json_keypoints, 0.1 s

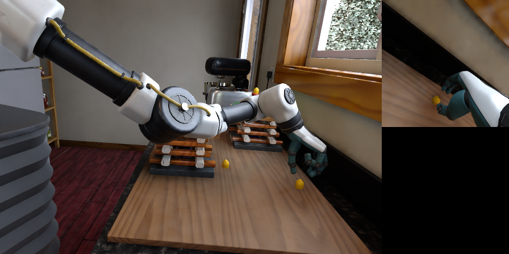R 475 -681 70, 0 0 -100, 30 -95 0, 32, tips 15 23 125, 23 70 125, 6 70 125, -10 40 66, -21 39 59. Base. Camera -252 -615 366, 89 35 -28, 38 -92 6
{"arm": {"points": [474.8, -680.6, 190.0, 467.7, -656.1, 70.0, 483.1, -705.3, 70.1], "thumb": [15.3, 23.4, 124.7], "index": [23.3, 70.0, 125.2], "middle": [5.9, 69.8, 124.8], "ring": [-10.0, 40.2, 66.0], "little": [-21.0, 38.9, 59.2]}, "base": [0.0, 0.0, 0.000]}

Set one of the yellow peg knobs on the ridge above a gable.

{"arm": {"points": [474.2, -681.0, 172.2, 467.0, -656.6, 52.2, 482.4, -705.5, 52.3], "thumb": [15.4, 23.6, 124.6], "index": [23.3, 69.9, 125.2], "little": [-20.7, 39.0, 59.3]}, "base": [0.1, 0.0, 0.000]}
